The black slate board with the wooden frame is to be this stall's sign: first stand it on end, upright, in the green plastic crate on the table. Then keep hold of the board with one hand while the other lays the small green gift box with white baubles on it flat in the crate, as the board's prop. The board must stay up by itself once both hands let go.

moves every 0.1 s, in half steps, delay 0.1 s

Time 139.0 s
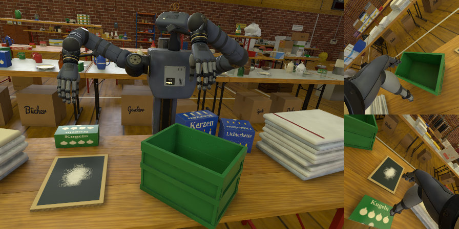C522 R401579479500600500521500402096t515488623i521606624m504606625r487607622l472604602e375525580 L524547447500600500479500598096t515512623i521394624m504394625r487393622l472396602e578530517

hold
Rt500499499i500502499
Rt500492497i500509496m500505498r500503499
Rt498485492i500518489m500512493r500509495l499505497
Rt500480488i500521486m500520487r500516490l499511492
Rt500484487i500515488m500515488r500517488l498518484 L500500500
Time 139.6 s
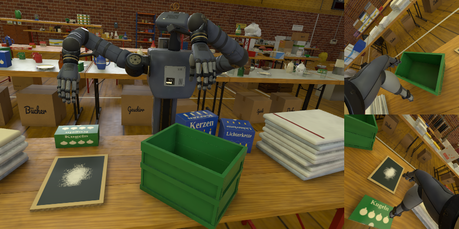C522 R401579479500600500521500402096t514477618i521617618m504614621r487612619l471607601e375525580 L524547447500600500479500598096t515512623i521394624m504394625r487393622l472396602e578530517

Rt499490491i500509492m500510492r500511491l499513487
Rt500496494i500504495m500506494r500507494
Rr500505495l499504495
Rt501501500i500499501m501500500r500502499l500502498
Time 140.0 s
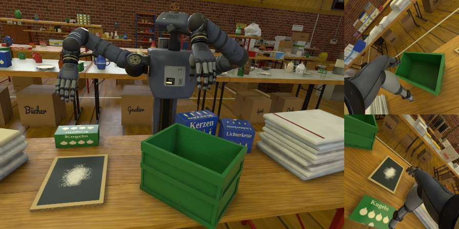C522 R401579479500600500521500402096t514464606i521629608m504629609r487628607l470622586e375525580 L524547447500600500479500598096t515512623i521394624m504394625r487393622l472396602e578530517

R496524514501500497500t501508507i500489509m500489509r500489509l502495506
R486564533502498492500t500512510i500489510l502491509
R480588546503498489500i500488509m500488509r500488508l502491509
R479594548503498489500t500508506i500494504m500495504l501496504
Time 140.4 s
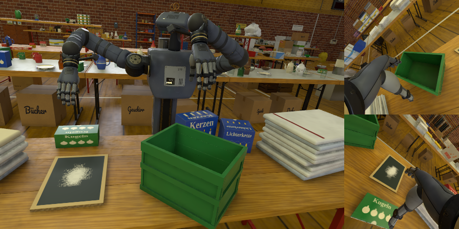C522 R399588484504600501522500402096t515473614i521620616m504620617r487619615l471617592e375528585 L524547447500600500479500598096t515512623i521394624m504394625r487393622l472396602e578530517

R481594547503496489500t500505503i500496502m500496502l500497503
R481592545503496489500t500501501i500497501m500499500
R486590533t500504501i500491504m500495501
R494588517501500497500t500497498i500500501m500500501
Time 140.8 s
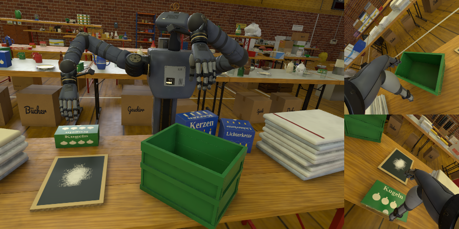C522 R395609494513599503524500403096t515479618i521614619m504615620r487615616l472613596e374533589 L524547447500600500479500598096t515512623i521394624m504394625r487393622l472396602e578530517

R498564505502500499500t500501500i500503499m500501500
R498528501t500510504i500497501m500498501
Rt503501501i500501499m500501500
Rt500498499m500501500
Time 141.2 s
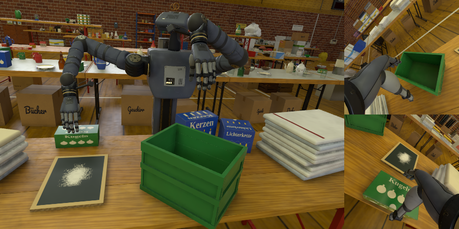C522 R395621496513599504524501403096t515484620i521611621m504613621r487615616l472613596e373536586 L524547447500600500479500598096t515512623i521394624m504394625r487393622l472396602e578530517

hold
hold
R502538499
R503568501
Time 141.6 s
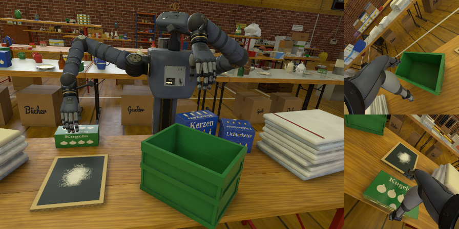C522 R395621496513599504524501403096t515479618i521614619m504615620r487615616l472613596e372536585 L524547447500600500479500598096t515512623i521394624m504394625r487393622l472396602e578530517

R500550500
hold
R501500502
hold
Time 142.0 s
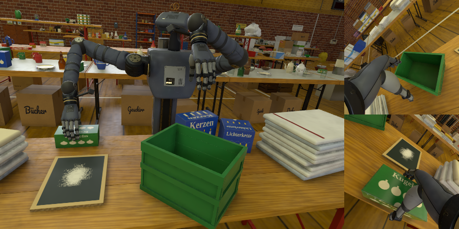C522 R395630496513599504524501403096t515479618i521614619m504615620r487615616l472613596e371538582 L524547447500600500479500598096t515512623i521394624m504394625r487393622l472396602e578530517

hold
hold
Rt499499501i500488505m500488504r500486504l500494505
Rt500510505i501485505m500485503r499485504
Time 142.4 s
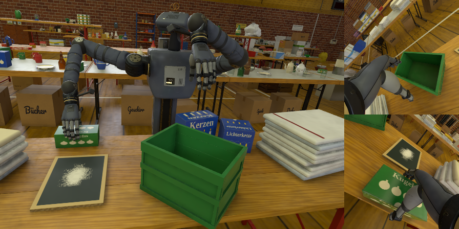C522 R395630496513599504524501403096t515479618i521614619m504615621r487615617l472613596e371538582 L524547447500600500479500598096t515512623i521394624m504394625r487393622l472396602e578530517

Rt501513505i501485504m500485502r499485504l500494504
Rt503515505i500491503m500486501r500485502l500496502
Rt502510502i499486502m500487501r501485501
Rt501507502i499485502m499487501r501485501l501498502
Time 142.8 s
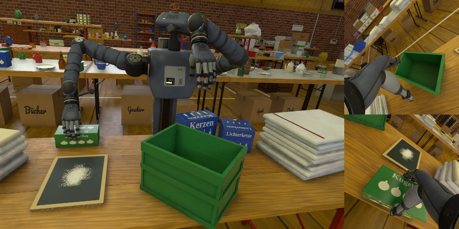C522 R395630496513599504524501403096t516487622i522599625m504598624r487598621l472605602e371538582 L524547447500600500479500598096t515512623i521394624m504394625r487393622l472396602e578530517

Rt500512503m499486500r501485500l501497502
Rt500521504i500489501m499485499r501485500l501498502
Rt500524504i500490501m500485499l500501500
Rt499523504
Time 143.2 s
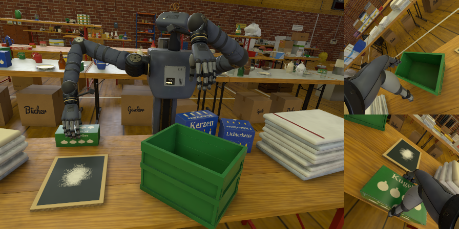C522 R395630496513599504524500403094t519485622i521595625m503594625r487593621l472603603e371538582 L524547447500600500479500598096t515512623i521394624m504394625r487393622l472396602e578530517

Rt497522504
hold
R502496499
R503480494
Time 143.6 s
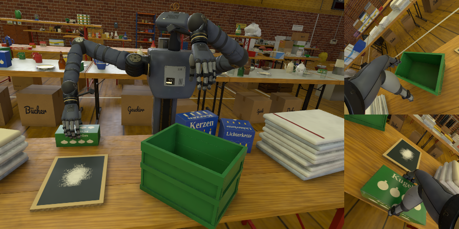C522 R395630496513599504524501403093t520486622i521595625m503594625r487593621l472604602e371538582 L524547447500600500479500598096t515512623i521394624m504394625r487393622l472396602e578530517

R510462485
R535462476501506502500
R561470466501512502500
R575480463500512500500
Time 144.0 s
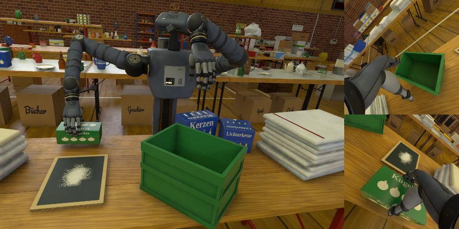C522 R402623491513599504520502402093t520486622i521595625m503594625r486592621l472604602e372532576 L524547447500600500479500598096t515512623i521394624m504394625r487393622l472396602e578530517

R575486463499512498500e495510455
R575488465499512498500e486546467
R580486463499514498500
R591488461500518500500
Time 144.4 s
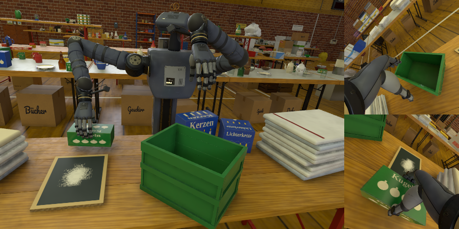C522 R419621482514599503511501401092t520486622i521595625m503593625r487591621l472604602e370540566 L524547447500600500479500598096t515512623i521394624m504394625r487393622l472396602e578530517

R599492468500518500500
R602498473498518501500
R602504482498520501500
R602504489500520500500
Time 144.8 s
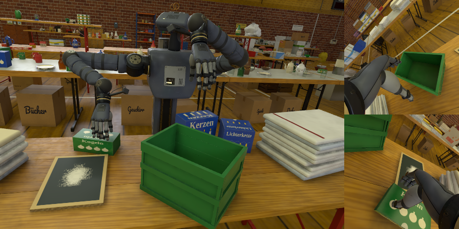C522 R442620476514599500497500400060t517507626i521585626m503579624r488579621l472604602e371558547 L524547447500600500479500598096t515512623i521394624m504394625r487393622l472396602e578530517

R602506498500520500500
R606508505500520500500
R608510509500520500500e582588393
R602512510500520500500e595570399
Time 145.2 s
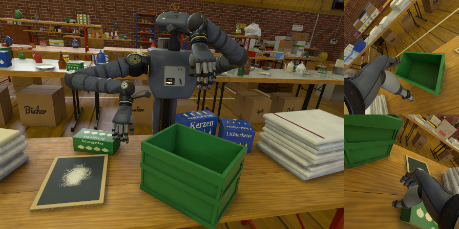C522 R465622477514599498481501402060t517508626i521585626m503579624r488579621l472604602e385579524 L524547447500600500479500598096t515512623i521394624m504394625r487393622l472396602e578530517

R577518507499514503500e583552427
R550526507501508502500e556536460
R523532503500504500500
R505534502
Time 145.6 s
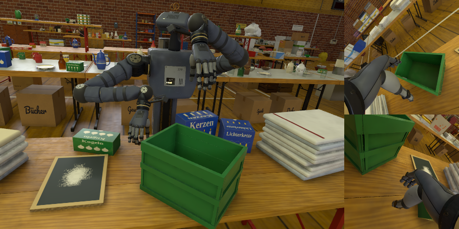C522 R477627478513599496473500404060t517508626i521585626m503579624r488579621l472604602e397588514 L524547447500600500479500598096t515512623i521394624m504394625r487393622l472396602e578530517

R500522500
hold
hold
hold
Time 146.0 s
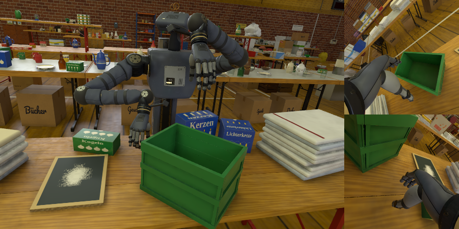C522 R477630478513599496473500404060t517508626i521585626m503579624r488579621l472604602e397589514 L524547447500600500479500598096t515512623i521394624m504394625r487393622l472396602e578530517

R467472491500498500500t498492498i500509499m501515501r500515500l500492504
R437448482500494500500t498483498i500518499m501522501r500522501l500498501
R425452489500494500500t499477495i500524495m501523500r500529497l500506496
R420468501502494499500t500479493i500520493m500520496r500521495l500512493
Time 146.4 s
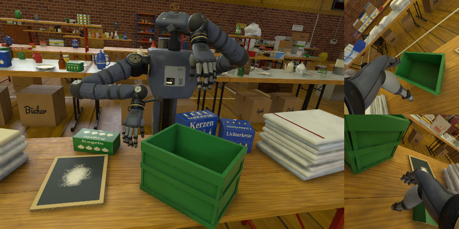C522 R466622475513599497476500403095t515492624i521603625m504600625r488602622l472602603e387580521 L524547447500600500479500598096t515512623i521394624m504394625r487393622l472396602e578530517

R416482510502492499500t500486494m500515496r500514495l500510493
R414494518500492500500t500494497
R414498523500494500500
R414500523500494500500
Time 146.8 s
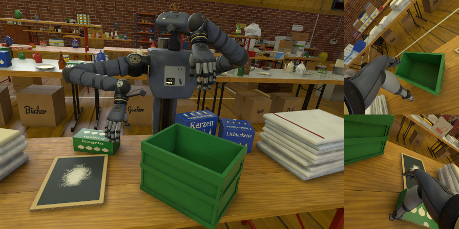C522 R447620479513599498482501402096t515479619i521614619m504614621r488615617l472612596e373564541 L524547447500600500479500598096t515512623i521394624m504394625r487393622l472396602e578530517

R413500521500494500500
R413500521500494500500
R413498521500494500500e494424588
R420498521502494499500e502438577
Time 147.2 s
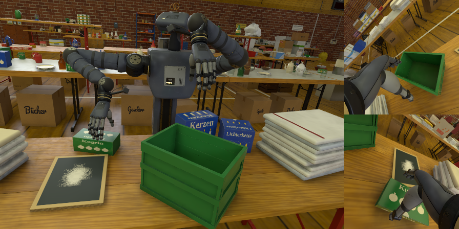C522 R428620483513599499487501401096t515479619i521615619m504615621r488615617l472612596e369546561 L524547447500600500479500598096t515512623i521394624m504394625r487393622l472396602e578530517

R449498512
R484500504500498500500
hold
hold
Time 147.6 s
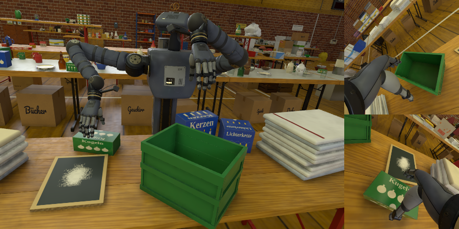C522 R422620485514599499489501401096t515479619i521615619m504615621r488615617l472612596e370541567 L524547447500600500479500598096t515512623i521394624m504394625r487393622l472396602e578530517

R501546497
R501584497
R502564499
hold
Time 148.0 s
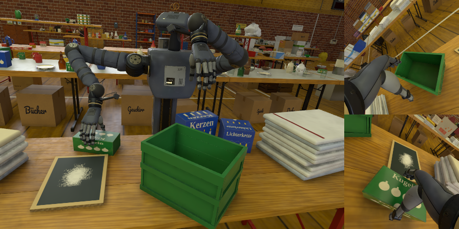C522 R422632484514599500489501401096t515479619i521615619m504615621r488615617l472612596e369546562 L524547447500600500479500598096t515512623i521394624m504394625r487393622l472396602e578530517

hold
hold
hold
R499500498
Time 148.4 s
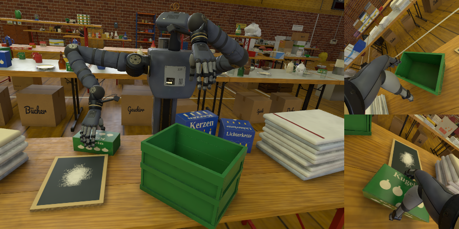C522 R422631485514599499489501401096t515479619i521615619m504615621r488615617l472612596e369546562 L524547447500600500479500598096t515512623i521394624m504394625r487393622l472396602e578530517

R498500497
hold
hold
hold
hold
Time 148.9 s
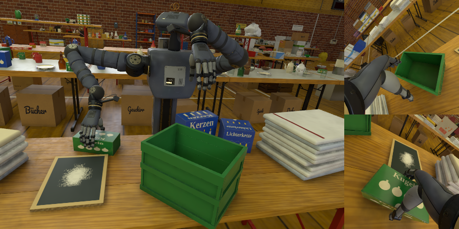C522 R422632484514599499489501401096t515479619i521615619m504615621r488615617l472612596e369546562 L524547447500600500479500598096t515512623i521394624m504394625r487393622l472396602e578530517

Rt499503502i500489504m500487503r500485504l499496504
Rt500512505i501485505m500485503r499485505
Rt501512504i501485504m500485502r499485504l500495504
Rt502515504i500485503m500486501r500485502l501495503
Ri499485502m499487501r500485501
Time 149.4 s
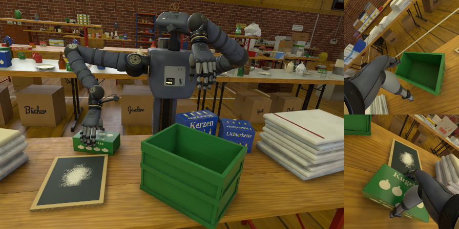C522 R422631484514599499489501401096t515486622i522601623m504600624r487600621l471607600e369546562 L524547447500600500479500598096t515512623i521394624m504394625r487393622l472396602e578530517

Ri499485502m499486500r500485501
Ri499485501m499485499r501485501l500499501
Ri500485501m500485499r501485500l500498501
Rl500499501
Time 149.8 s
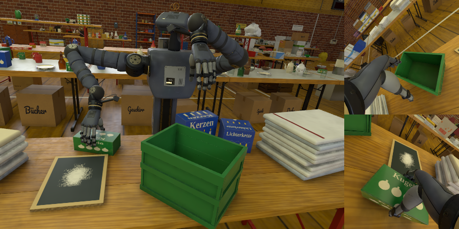C522 R422631484514599499489500401096t519485621i521596624m503595624r487594622l472604602e369546562 L524547447500600500479500598096t515512623i521394624m504394625r487393622l472396602e578530517

Rt497512503l500501500
hold
hold
hold
hold
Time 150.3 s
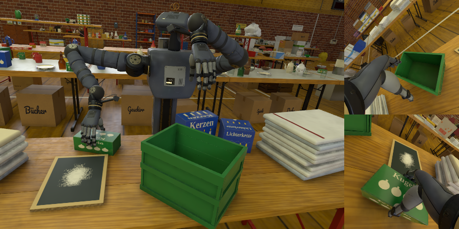C522 R422631484514599499489500401096t519484621i521596624m503595624r487594622l472603603e369546562 L524547447500600500479500598096t515512623i521394624m504394625r487393622l472396602e578530517

R501502502
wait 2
R501486502502500499500
R504470503
R516464496500502500500
R534466490
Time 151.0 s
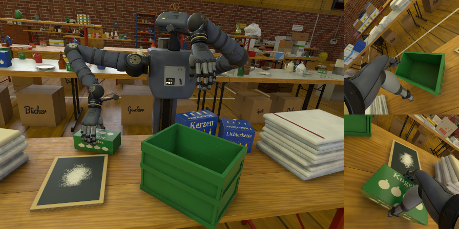C522 R422628484514599499489501401096t520484621i521596624m503595624r486594622l472603603e369545563 L524547447500600500479500598096t515512623i521394624m504394625r487393622l472396602e578530517

R557474482500504500500
R574484477500506500500
R580490476500506500500
R580492479498506501500
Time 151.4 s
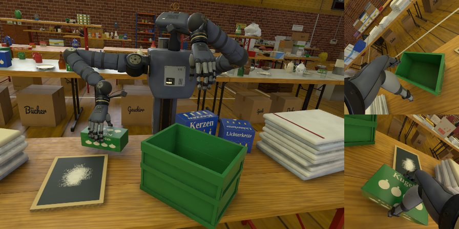C522 R435624480514599499485501401096t520484621i521596624m503595624r486594622l472603603e370556550 L524547447500600500479500598096t515512623i521394624m504394625r487393622l472396602e578530517

R583494484498506501500
R584498490500508500500
R584500495500508500500
R583504497500506500500e557562418
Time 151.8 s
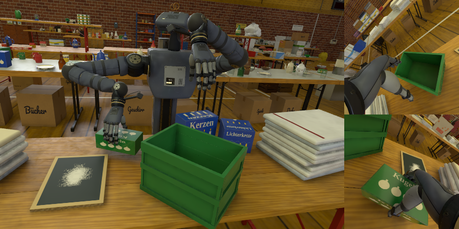C522 R454624477514599498480501402096t520484621i521596624m503595624r486594622l472603603e378573532 L524547447500600500479500598096t515512623i521394624m504394625r487393622l472396602e578530517

R582506500500506500500e566558422
R582506503498506501500e572556428
R574510505498506501500e570550441
R557516503500504500500e557538459
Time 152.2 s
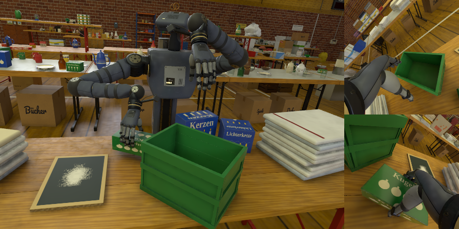C522 R472626477513599496475500403096t520484621i521596624m503595624r486593622l472603603e394585516 L524547447500600500479500598096t515512623i521394624m504394625r487393622l472396602e578530517

R530522501e531524483
R508528502e509512500
R499516503
R499504503
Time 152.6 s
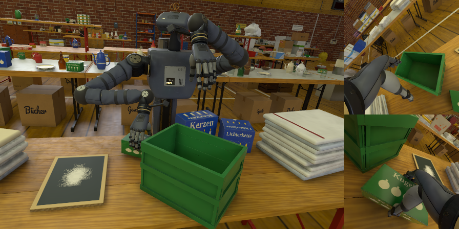C522 R477631477513599497474500404096t520484621i521596624m503595624r486593622l472603603e397589514 L524547447500600500479500598096t515512623i521394624m504394625r487393622l472396602e578530517

hold
hold
R500498500500502500500t498506502i500493501m500493500r501493500l500501500
Rt499500500i500499500m500499500r500500501
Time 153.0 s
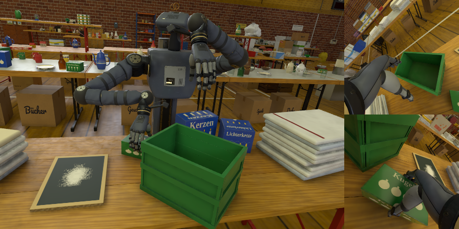C522 R477631477513599496473500404096t520484621i521596624m503595624r486593622l472603603e397589514 L524547447500600500479500598096t515512623i521394624m504394625r487393622l472396602e578530517

R500494500t500499499i500501500m500501500r500501500
R500488500t500498499i500502500m500502500r500502500l500502499
R500464500t499497498i500503500m500503500r500503500l500503498
R496444497501498502500t499495497i500509500m500511500r500509499l500507495
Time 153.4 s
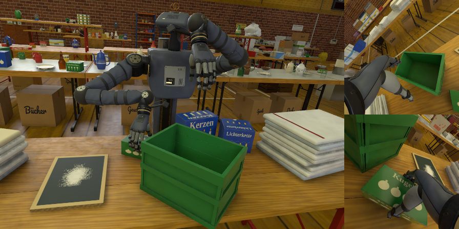C522 R477629477513599496473500404096t521481620i521598624m503597624r486596622l472605602e398588513 L524547447500600500479500598096t515512623i521394624m504394625r487393622l472396602e578530517

R483450477503494501500t497489493i500520492m501518495r501518494l500511491
R468470454503492501500t495485488i500522487m501524488r501526487l497519483
R452486430503488501500t496488489i500521484m501522485r501525485
R443496417503486501500
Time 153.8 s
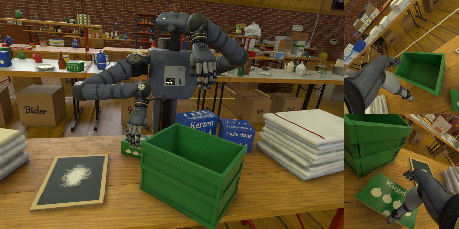C522 R472620470512599498478501403096t517467611i521620615m504619617r487619614l471618591e392581515 L524547447500600500479500598096t515512623i521394624m504394625r487393622l472396602e578530517

R438498413503486501500m500507494r500508494l499504495
R438500413504484503500
R440504412504484503500m500501499e488480507
R441510414501486502500r500500499
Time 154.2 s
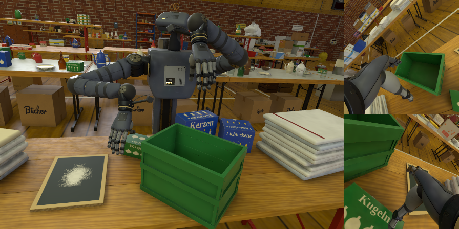C522 R459620451511599503489504401096t515464606i521630607m504630608r487631605l469624585e388576519 L524547447500600500479500598096t515512623i521394624m504394625r487393622l472396602e578530517

R439514415501486502500
R440520417503484501500
R442526416503486501500
R443532417501486502500
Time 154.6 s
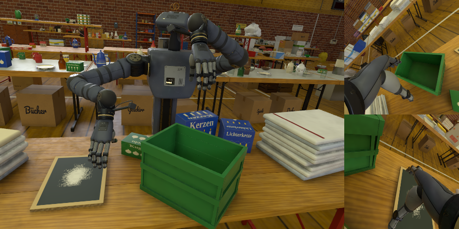C522 R446623432510599507501507400096t515464606i521630607m504630608r487631604l469624585e390577516 L524547447500600500479500598096t515512623i521394624m504394625r487393622l472396602e578530517

R444538419502486503500
R444540419502486503500
R447540422502486503500
R453536428501488502500
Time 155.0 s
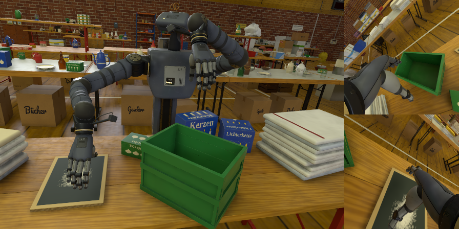C522 R433631414507599510512510401096t515464606i521630607m504630608r487631604l469624585e401579507 L524547447500600500479500598096t515512623i521394624m504394625r487393622l472396602e578530517

R468526451499492503500
R488512482
hold
hold
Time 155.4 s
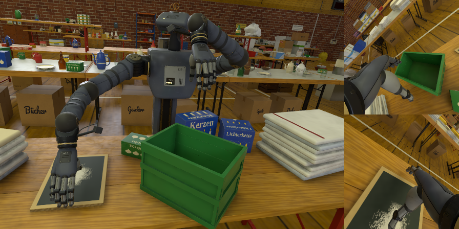C522 R427635406506599511517510402096t515464606i521630607m504630608r487631604l469624585e407580503 L524547447500600500479500598096t515512623i521394624m504394625r487393622l472396602e578530517

R500502500500500500500
hold
Re505514502
R501498502e509526504
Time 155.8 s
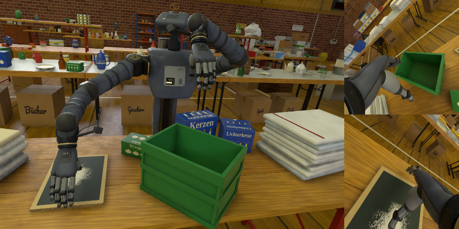C522 R427636406506599511517510402096t515464606i521630607m504630608r487631604l469624585e408581503 L524547447500600500479500598096t515512623i521394624m504394625r487393622l472396602e578530517

Re513528502
Re516526500
Re518526499
Re520526498
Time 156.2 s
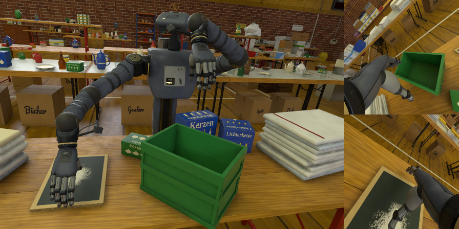C522 R427635406506599511517510402096t515464606i521630607m504630608r487631604l469624585e411587503 L524547447500600500479500598096t515512623i521394624m504394625r487393622l472396602e578530517

R500500500e521524500
Re522522499
Re522520499
hold
